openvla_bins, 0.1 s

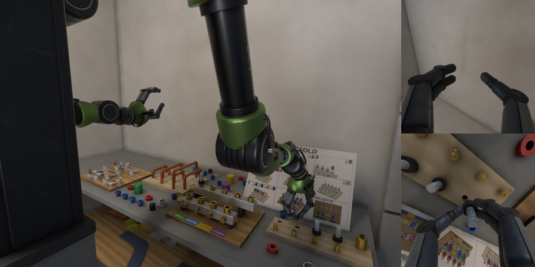R 351 294 765, -6 99 16, -99 -4 -9, 17, tips 0 -16 144, 12 18 146, -12 19 146. L -167 -138 824, 51 -58 64, 26 81 52, 44, tips 0 31 145, 12 -30 147, -12 -30 147. Base. Camera 481, 0 -99 -17

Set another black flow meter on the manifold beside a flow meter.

114 117 133 128 112 125 5 128 128 128 128 128 128 128 128 128 128 128 128 128 128 128 90 128 128 128 128 128 128 128 128 128 128 128 128
